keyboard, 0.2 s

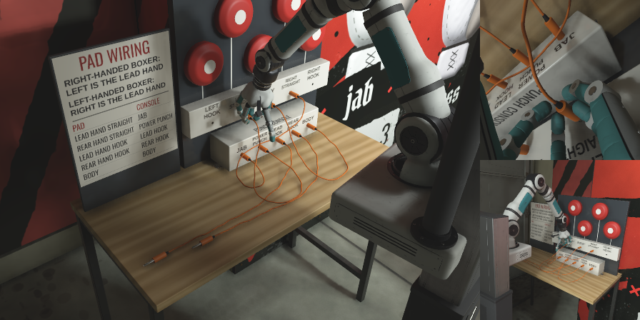R 42 764 1381, -20 94 28, -55 -34 76, 95, tips 0 -119 127, 17 -6 146, 16 17 145, -16 18 147, -18 -6 146. Base. Camera 942, 0 56 83, 100 -1 0

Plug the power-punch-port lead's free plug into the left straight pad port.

> z9 middle 3 6 1 ring -2 4 1
